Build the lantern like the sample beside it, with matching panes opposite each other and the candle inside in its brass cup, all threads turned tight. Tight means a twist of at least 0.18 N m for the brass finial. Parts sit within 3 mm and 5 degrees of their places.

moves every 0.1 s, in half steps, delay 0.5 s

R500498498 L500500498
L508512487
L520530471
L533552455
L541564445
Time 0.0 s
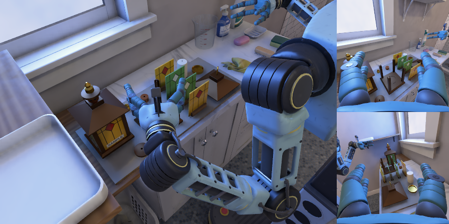C548 R569604471414507450452520586112t519434631i519566631m481566631r481434631e660621439 L488592354488512599599502511112t519566631i519434631m481434631r481566631e554633305

L541564447
R502500498 L533552455
L520534471
L511518486
hold
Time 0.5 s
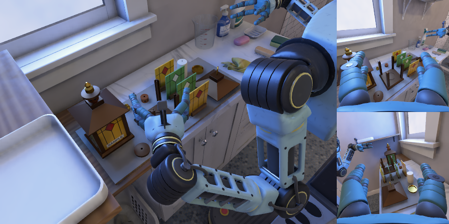C548 R569604471414507450452520585112t519434631i519566631m481566631r481434631e660621439 L492598349488512599599502512112t519566631i519434631m481434631r481566631e560632307

hold
hold
hold
hold
L501498496
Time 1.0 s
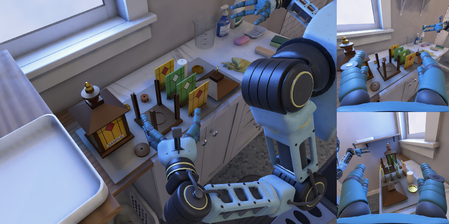C548 R570604471414507450452520586112t519434631i519566631m481566631r481434631e660621439 L497607342488512599599502512112t519566631i519434631m481434631r481566631e570630310

hold
hold
L501500496
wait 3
B500502504
B501508515
B502516529
B503524542
B503531554
B503536563
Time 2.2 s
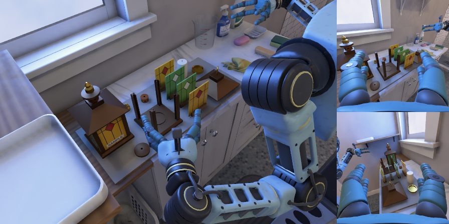C548 R569604471414507450452520586112t519434631i519566631m481566631r481434631e660621439 L497607342488512599599502511112t519566631i519434631m481434631r481566631e570630310

L499500496 B503539569
B503541572
B503541572
B503539569
B503535564
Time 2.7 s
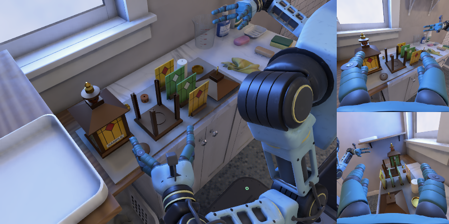C548 R542604458422507438440520577112t519434631i519566631m481566631r481434631e632622440 L489607320474512596597502526112t519566631i519434631m481434631r481566631e565630296

B503530555
B502524543
B502517530
B501509517
hold
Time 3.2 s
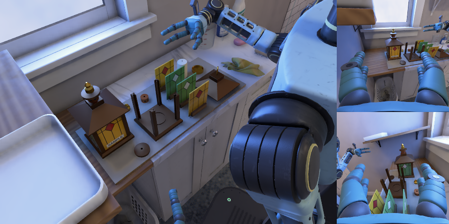C548 R501604428440507421423520561112t519434631i519566631m481566631r481434631e597621433 L483607281451512587587502549112t519566631i519434631m481434631r481566631e563630280

hold
hold
hold
hold
R514500515507506493500t500506500i500494500m500494500r500506500 L496498522500510500500e503498494
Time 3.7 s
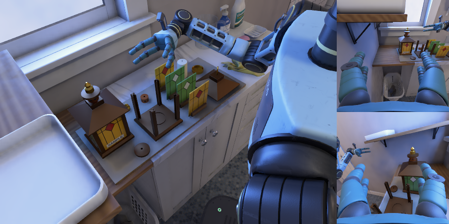C548 R480604405452507413415520548112t519434631i519566631m481566631r481434631e574621425 L485607257439512578579501561112t519566631i519434631m481434631r481566631e564630268

R531504540515514485500t500512500i500488500m500488500r500512500 L494498552498520500500e513492486
R550522568523524476500t500511500 L490508584496532499500e513492484
R562542583528528469500t500511500i500489500m500489500r500511500 L491522602494538499500e514490478
R567556590531532465500t500511500i500489500m500489500r500511500 L490534610494540499500e504496480
R565560589533532464500t500511500i500489500m500489500r500511500 L491540610494542499500
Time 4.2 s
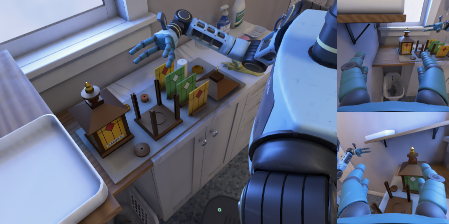C548 R481604406452507413415520549112t519434631i519566631m481566631r481434631e575621426 L485607258439512579579502561112t519566631i519434631m481434631r481566631e564630268

R565562589535532464500t500502500i500496500m500496500r500504500 L493542611496542499500e486504479
R564562591535532464500t500511499i500482499m500482499r500518499 L502542610494544499500e484502468
R564562591533534464500t500503500i500496500m500496500r500504500 L512542610494544499500e483502472
R564562591534534462500t500514499i500481498m500481498r500519498 L524542608494544499500e477508483
R566564592534534462500t500497500i500505500m500505500r500495500 L535542606494544499500e477510494
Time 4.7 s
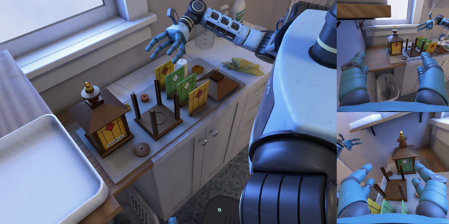C548 R490610421441530425429525566084t519451631i519551632m481551632r481449632e589616431 L483610276458515590591503542112t519566631i519434631m481434631r481566631e566629265

R564564591536532462500i500506500m500506500r500494500 L544542602494544499500e478510498
R564564593536532462500 L551540599492544499500e479504484
R562564591535532464500 L558540594492544499500e477502471
R556570580531530467500 L562540591494544499500
R545576563525526474500 L561540587494540499500
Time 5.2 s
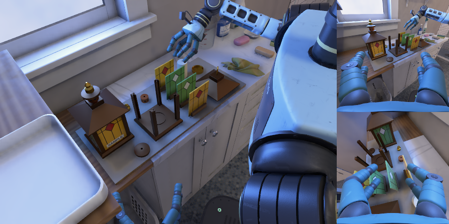C548 R504625442438563453455521587058t519462631i519536631m481536631r481464631e604607433 L484619301490518598599503510112t519566631i519434631m481434631r481566631e562630261

R531578540518518481500 L553532573496534499500
R518574522 L541524554496526499500
R509550508 L523514531498516500500
L510506512
hold
